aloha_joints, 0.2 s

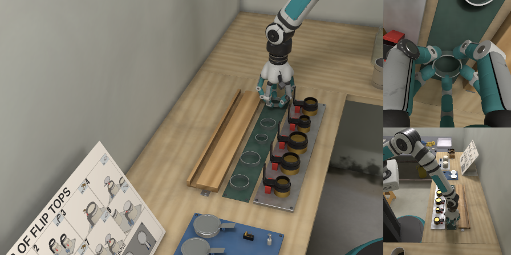R joints 39 54 96 0 31 13, 486 -348 834, 0 0 -100, 61 -79 0, 38, tips 0 -27 146, 26 -8 146, 16 22 146, -16 22 146, -26 -8 146. Torso joints 769. Camera 690 1138 1834, 4 -80 -60, -100 -2 -4
[0.686, 0.937, 1.667, 0.005, 0.534, 0.228, 0.24, 0.000, -0.027, 0.146, 0.026, -0.008, 0.146, 0.016, 0.022, 0.146, -0.016, 0.022, 0.146, -0.026, -0.008, 0.146, 0.769]

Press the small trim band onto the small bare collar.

[0.673, 0.833, 1.724, 0.005, 0.584, 0.241, 0.15, 0.000, -0.019, 0.143, 0.014, -0.004, 0.141, 0.009, 0.012, 0.141, -0.009, 0.013, 0.141, -0.015, -0.005, 0.141, 0.769]
